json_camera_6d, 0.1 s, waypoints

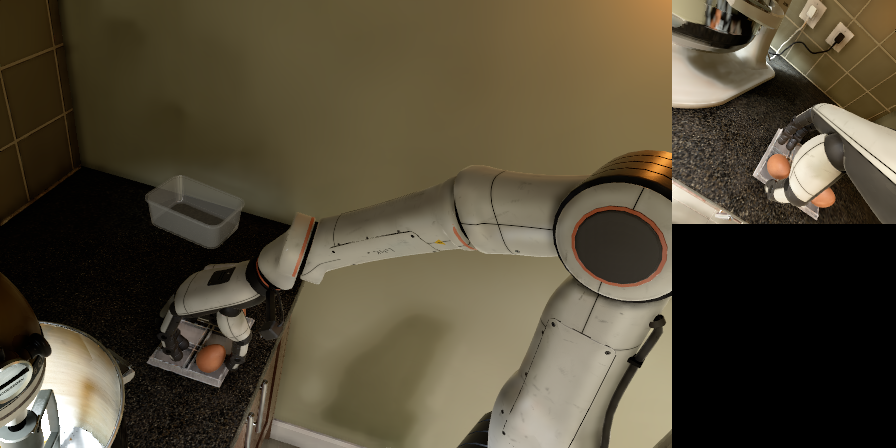R -218 215 842, -18 79 59, -97 -25 4, 70, tips 22 20 177, 33 111 178, 9 111 178, -14 57 94, -30 56 85. Camera 1651, 17 -79 -59
{"arm": {"position": [-0.218, 0.215, 0.842], "rotation": [-0.174, 0.564, -0.807, -0.968, -0.247, 0.036], "gripper": 0.070, "thumb": [0.022, 0.020, 0.177], "index": [0.033, 0.111, 0.178], "middle": [0.009, 0.111, 0.178], "ring": [-0.014, 0.057, 0.094], "little": [-0.030, 0.056, 0.085]}}

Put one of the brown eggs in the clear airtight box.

{"arm": {"position": [-0.211, 0.217, 0.843], "rotation": [-0.147, 0.564, -0.813, -0.973, -0.229, 0.017], "gripper": 0.066, "thumb": [0.022, 0.022, 0.177], "index": [0.033, 0.109, 0.178], "middle": [0.008, 0.110, 0.178], "ring": [-0.014, 0.057, 0.095], "little": [-0.030, 0.055, 0.085]}}
